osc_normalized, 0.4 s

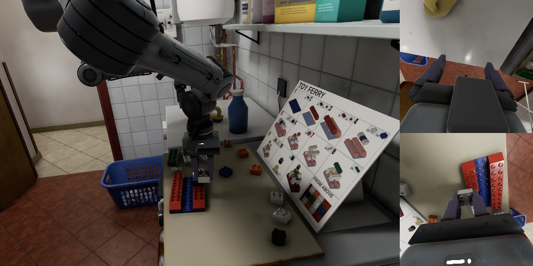R 292 -290 86, 0 0 -100, -98 22 0, 30. L 293 260 137, 0 0 -100, 0 -100 0, 94. Base. Camera 205 -878 474, 13 91 -40, 98 -17 -7

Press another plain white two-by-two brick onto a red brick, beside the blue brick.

[-0.103, 0.007, -0.026, -0.002, 0.000, 0.069, 1.00, 0.000, 0.000, 0.000, 0.000, 0.000, 0.000, -1.00, 0.000, 0.000, 0.000]
